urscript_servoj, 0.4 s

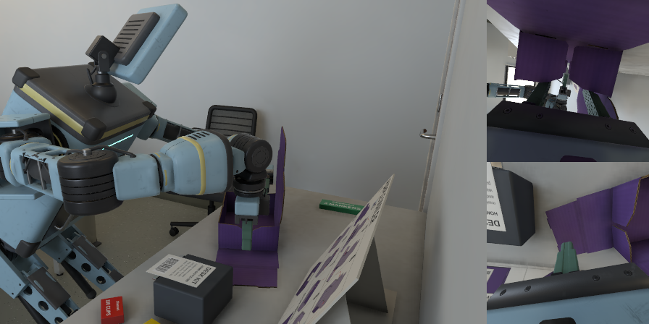R joints 130 37 -91 83 -85 92 -141, 595 -224 84, 1 1 -100, -12 99 1, 0. L joints 87 48 -57 98 125 -49 -64, 551 101 75, 10 -94 -31, 100 9 3, 61. Torso joints 310. Base. Camera 733 -1002 510, -18 94 -29, 98 20 4
servoj([2.2606, 0.6423, -1.5939, 1.4536, -1.4866, 1.6114, -2.4529]) # right
rq_move(255) # right
servoj([1.5153, 0.8316, -0.9894, 1.7108, 2.1801, -0.8555, -1.1188]) # left
rq_move(113) # left
set_torso([0.310])
set_base([0.000, 0.000, 0.0000])

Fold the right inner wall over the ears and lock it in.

servoj([2.1799, 0.7219, -1.6541, 1.4233, -1.5389, 1.5009, -2.5654]) # right
servoj([1.5049, 0.8282, -1.0023, 1.6994, 2.1706, -0.8588, -1.1234]) # left
rq_move(110) # left
set_base([0.000, 0.000, -0.0001])
